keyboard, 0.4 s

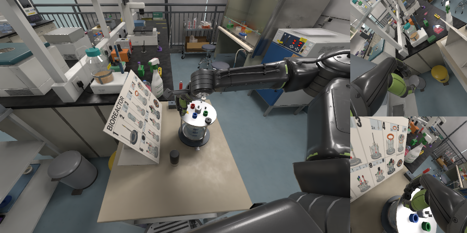R 31 393 418, 0 100 0, -33 0 94, 20, tips 15 29 125, 24 63 126, 6 65 127, -10 40 66, -21 39 59. L -476 157 208, -1 100 0, 25 0 -97, 32, tips 15 -23 124, 21 -71 125, 4 -70 125, -12 -71 121, -27 -72 109. Base. Head -15 46. Camera 582, 0 72 69, 100 0 0

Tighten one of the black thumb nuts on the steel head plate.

R> x18 thumb 4 27 -15 index -3 -15 -8 middle -1 -16 -9 ring 0 0 -3 little 1 0 -3
